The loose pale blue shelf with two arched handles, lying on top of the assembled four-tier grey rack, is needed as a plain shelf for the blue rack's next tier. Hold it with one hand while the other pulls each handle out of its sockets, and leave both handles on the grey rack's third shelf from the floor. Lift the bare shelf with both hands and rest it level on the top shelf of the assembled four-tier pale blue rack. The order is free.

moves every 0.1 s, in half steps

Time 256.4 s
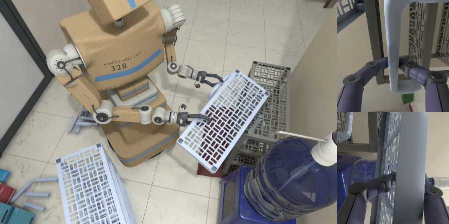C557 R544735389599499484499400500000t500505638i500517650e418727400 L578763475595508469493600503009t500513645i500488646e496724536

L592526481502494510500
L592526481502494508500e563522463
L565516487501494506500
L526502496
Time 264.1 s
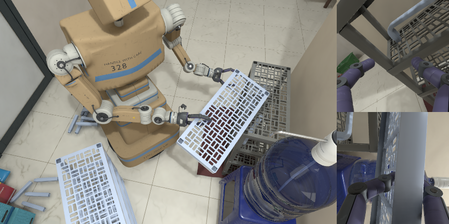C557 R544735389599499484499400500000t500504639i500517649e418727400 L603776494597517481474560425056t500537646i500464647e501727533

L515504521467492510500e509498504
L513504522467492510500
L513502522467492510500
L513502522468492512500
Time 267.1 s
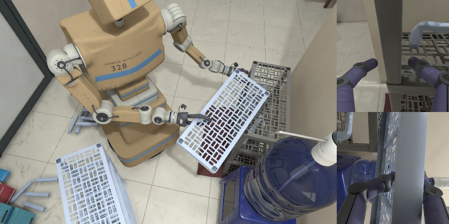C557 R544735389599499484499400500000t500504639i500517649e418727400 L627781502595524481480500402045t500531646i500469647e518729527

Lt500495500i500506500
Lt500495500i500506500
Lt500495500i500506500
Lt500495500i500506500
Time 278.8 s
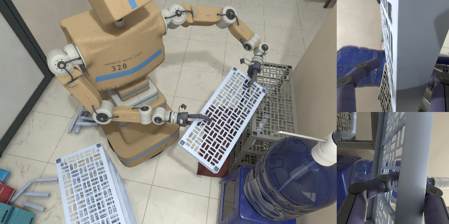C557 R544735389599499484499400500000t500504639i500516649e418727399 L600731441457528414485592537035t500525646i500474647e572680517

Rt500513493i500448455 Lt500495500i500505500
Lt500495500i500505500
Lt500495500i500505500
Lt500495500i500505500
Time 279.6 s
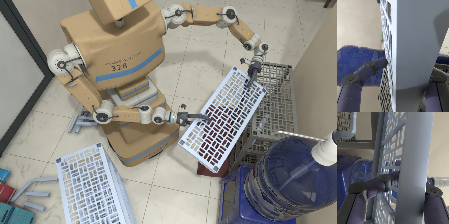C557 R544735389599499484499400500000t500504639i500516649e418727399 L600731441457528414485592537011t500513646i500485647e572680517

Lt500495500i500505500
Lt500499500i500502499
Lt500489494i500520490
Lt500478487i500536477
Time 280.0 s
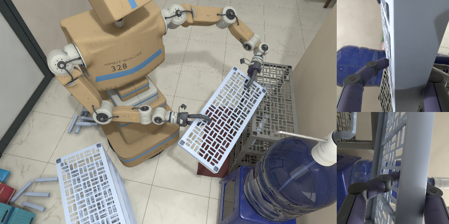C557 R544735389599500484500400500000t500504639i500516649e418727399 L600731441457528414485592537006t500509646i500487647e572680517

Lt500472481i500545466
Lt500475483
Lt500475483
hold
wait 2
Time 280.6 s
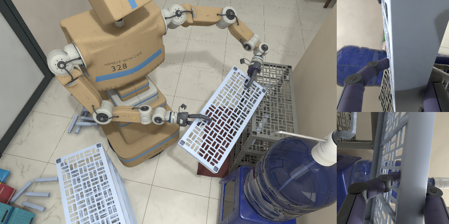C557 R544735389599500485500400500000t500504639i500516649e418727399 L600731440457527414485592536000t500505643i500490646e572681517

hold
L500498502
hold
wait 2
Rt500508497i500452464
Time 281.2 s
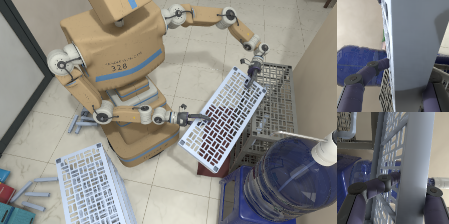C557 R544735389599500485500400500000t500504639i500516649e418727400 L600731440457527414485592536000t500505643i500490646e572681517

Rt500505499i500456469 L499498502
Rt500503501i500460473
Rt500503500i500463476
Ri500468480
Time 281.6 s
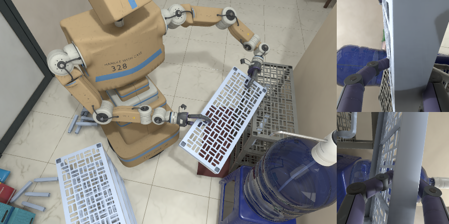C557 R544735389599500484500400500000t500498644i500513648e418727399 L600731441457527414485592536000t500505643i500490645e572681517

Ri500471482
Ri500473484 Lt500475484i500544466
R498494500t500507497i500474485 L496494501
R498490500501500498500i500475486 L496490501499500494500
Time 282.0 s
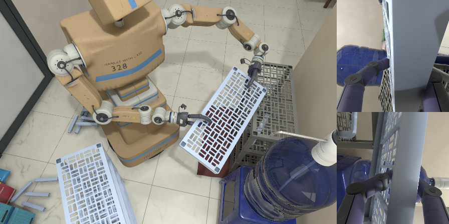C557 R543735389599500485500400500000t500497644i500513648e418727399 L600731441458527414485592536000t500505643i500490645e572681517

R498486500503502497500 L494482501495502489500
R498480500503502497500 L494470499490504484500
R496474499505504497500i500476487 L491460498487504480500
R493470496505504495500 L485456495484504475500
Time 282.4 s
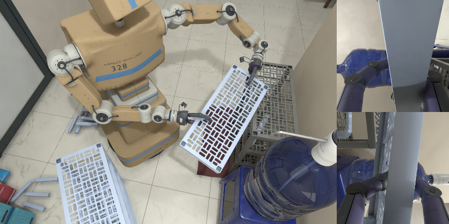C557 R543730389598498482497400496000t500497644i500513648e418727400 L599725440460525412498596529000t500505643i500490645e571677520

R490470494505504495500 L482456494483502473500
R488472493507504494500t500508496i500477488 L482458492486502476500
R488474493 L482462492487504480500
R491482496503502497500t500510495i500479489 L485474495491504486500
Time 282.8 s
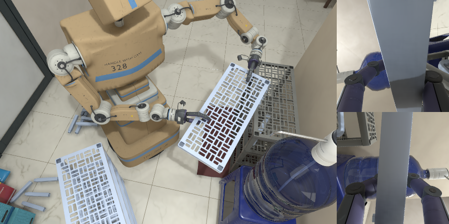C557 R541726387598496480495400492000t500496644i500512647e416728400 L596717439462523410512597519000t500505643i500491645e570671526

R495488497 L489484496496502491500
R498492499 L493490497499502494500
R498494500
Rt500511494i500480490
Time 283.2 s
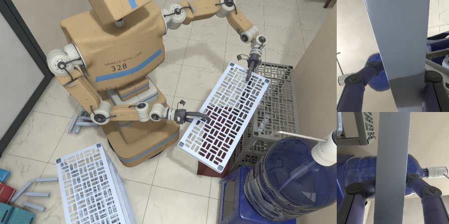C557 R540725386598496479494401491000t500496644i500512647e415729400 L595715438463522410517597517000t500505643i500491645e569670527

hold
hold
hold
hold
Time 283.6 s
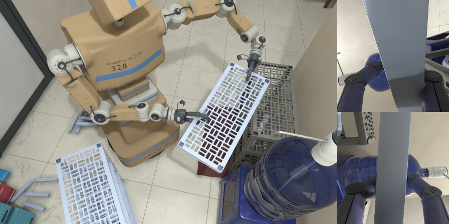C557 R540725386598496479494401491000t500497644i500512647e415729400 L595715438463522410517597517000t500505643i500491645e569670527

Rt500512494i500481491
hold
hold
hold
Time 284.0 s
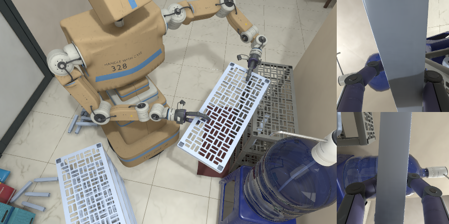C557 R540725386598496479494401491000t500497644i500513647e415729400 L595715438463522410517597517000t500505643i500491645e569670527

Rt500513493i500481492
hold
hold
R493494497 L489494496t500476485i500543465
R484492491t500513492i500481492 L479492490
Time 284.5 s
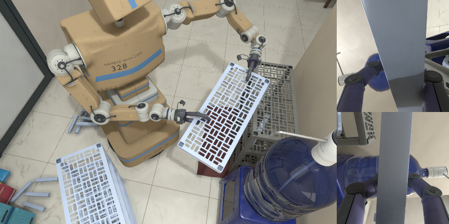C557 R540724386598496479494401491000t500498643i500513648e415729400 L595715438463522410517597517000t500505643i500491645e569670528

R474490484502502500500 L466490485502502500500
R464490476 L454488480502504500500
R453490468 L443486474502504500500
R444488462502502500500 L432484471504504499500
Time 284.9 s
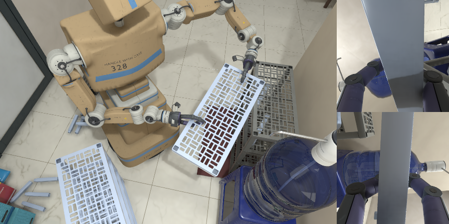C557 R532723380598496478494401491000t500498643i500513648e407730396 L586713434461523411516597518000t500505644i500491645e568668530

R436488455t500513492i500482493 L420484465504506499500
R429488451502502500500e436498464 L411484463504508499500
R426488447502504500500e434492462 L408484460
R426490447e433490466 L408486458504506499500
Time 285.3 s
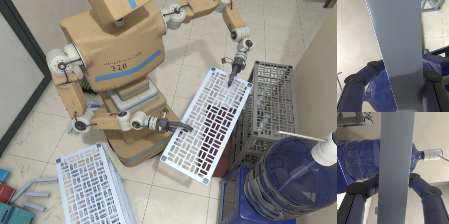C557 R518721369597496476494401489000t500498643i500514648e393730389 L568711425458525412517597519000t500505643i500491645e567666532

R424492446502502500500 L406486458504508499500
R424492446502502500500 L406486456504508499500
R424492448502504500500 L406488458504508499500
R426492447502504500500 L406490458504508499500
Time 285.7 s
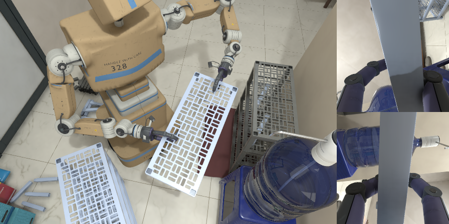C557 R503720359597497474494401488000t500498643i500514648e377727383 L551708417455526414517596520000t500505643i500491645e569667529

R426492447502504500500 L408492458503508497500
R424494446 L406494456505508497500e523516441
R426496447502502500500 L408494458506508499500
R426498447502504500500 L408496458506510499500
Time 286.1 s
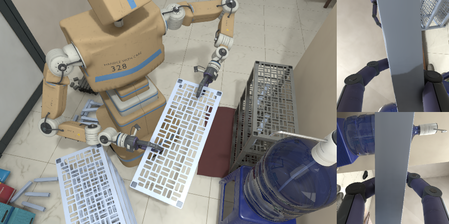C557 R485720346596498472494401486000t500498643i500514648e363721379 L529707406452528417518596522000t500505643i500490645e573671518

R426498445502504500500 L406498458506510499500
R426498445e447458486 L406498458506508499500
R423500444502504501500 L404500457507508496500
R426500447 L408502458507508496500
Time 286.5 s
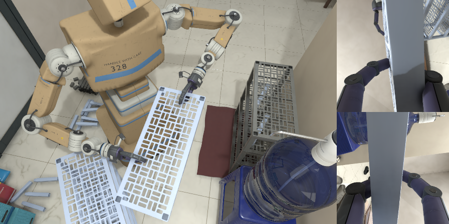C557 R469721334595499470494401485000t500498643i500514648e350712377 L509706396448529419518596523000t500505643i500490645e576677500

R426500447502504500500 L408504458508508498500e492514387
R425502443502504500500 L406504456508510498500e483510383
R426504445502504500500 L408506456507510496500e473508385
R426504447502504500500 L408508456507508496500e463506385
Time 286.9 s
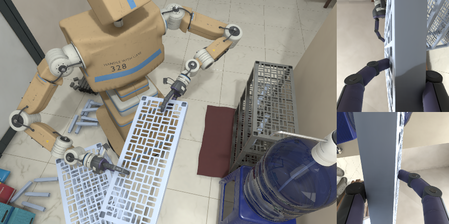C557 R453722322595499468493402483000t500497643i500514648e342705377 L489707387445531423519595524000t500505643i500490645e572682476

R426504447502504500500 L408508456508508498500e454504390
R426504447502504500500 L408510458508508498500e447500397
R433506452502504501500 L415510460505508497500
R438506455502504501500 L422508465505508497500
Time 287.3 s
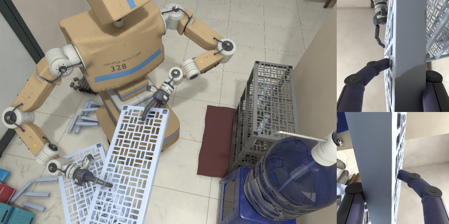C557 R439725311594499466493402482000t500497643i500514648e339700377 L472709378442532425520595525000t500505643i500490645e561685455

R448502463 L435508470508508498500
R455502467500504500500 L443508474
R463502474 L454508480505506497500
R473500480502504501500 L463506484e469484464
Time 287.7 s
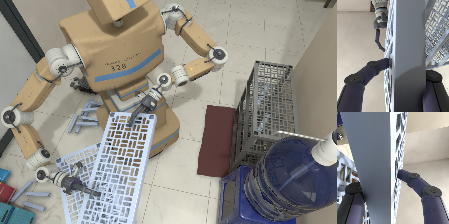C557 R427727303594499465492402481000t500497643i500514648e339700376 L457710370440533427520594527000t500505643i500490645e552687445

R480498484 L473504490t500477486i500544464
R487496489 L482504494505504497500
R492496494 L489504498
hold
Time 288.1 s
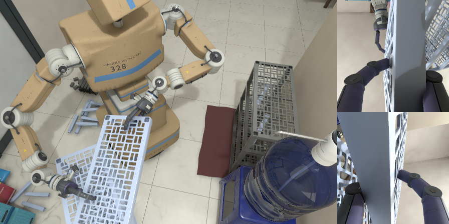C557 R424728300593500464492402481000t500497643i500514648e339699376 L453711368440534427520594527000t500505643i500490645e548686442

hold
R502496501 L499502504501504504500
R503498503503500503500 L499504506499502513500
R503500503503500505500 L501506506495502515500
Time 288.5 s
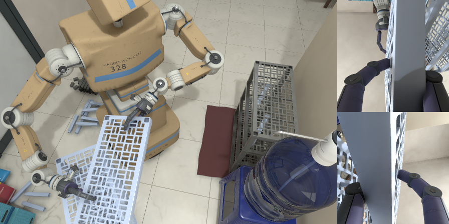C557 R424728300593500464493402480000t500497643i500514648e339699376 L453712368439529427515595526000t500506644i500491645e548690444

R503502503 L501506506495502514500
R503506503501500504500t500515491i500483493 L503506503494500512500
R501506504 L503504503496500511500
R500504502 L503504503497500507500
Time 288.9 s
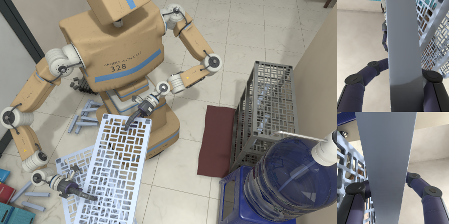C557 R424730301593503464495402479000t500498643i500514648e339699376 L453714369437520425505597522000t500506644i500491645e548698448

R500502502502500501500 L501502504497500505500
hold
Ri500481492
hold
hold
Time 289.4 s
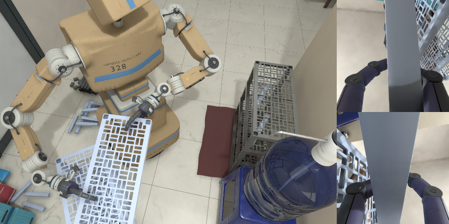C557 R424731301593504465496402478000t500499643i500515648e339699375 L453714369436518425503598521000t500506644i500492645e548700449

Rt500507496i500490497
Rt500501500i500499500
Rt500498500i500502500
Rt500496500i500504500
Rt500487501i500509499
Rt500473502i500515498
